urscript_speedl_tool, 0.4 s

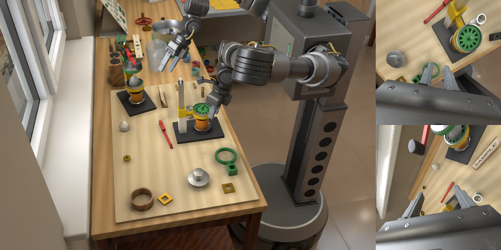R -105 767 1318, -53 81 -25, 40 49 77, 74. L 86 843 1101, -19 97 13, 54 -1 84, 26. Base. Camera 1046, -1 63 77, 100 2 0

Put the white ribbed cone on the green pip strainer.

speedl(in_tool([0.004, -0.155, 0.047, 0.00, 0.22, 1.41]), a=5) # right
rq_move(84) # right
speedl(in_tool([-0.210, -0.201, -0.013, 0.17, -0.07, -0.82]), a=5) # left
rq_move(196) # left
set_base([0.000, 0.000, 0.000])
